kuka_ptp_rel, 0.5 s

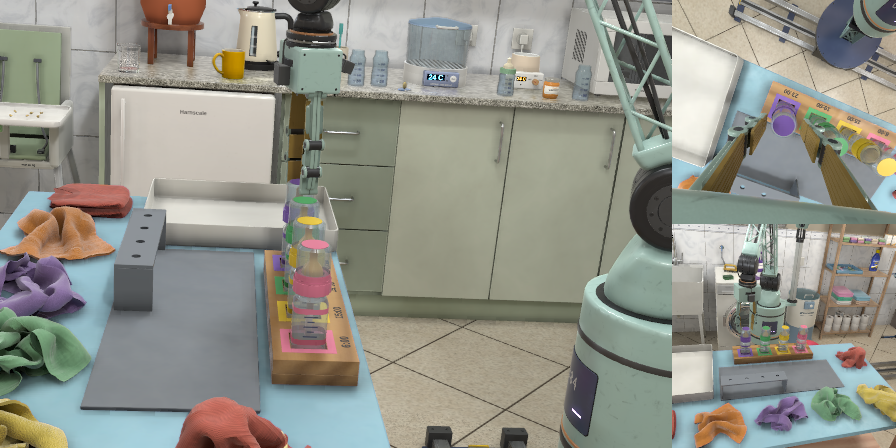R joints 23 22 114 0 44 142, 626 -251 216, 0 -1 -100, -27 96 -1, 67. Torso joints 29. Base. Camera 732 1453 683, -10 -95 -31, -99 8 8

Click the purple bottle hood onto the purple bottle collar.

PTP_REL {A1 0.09, A2 -0.91, A3 -0.95, A4 0.34, A5 1.90, A6 -0.34}
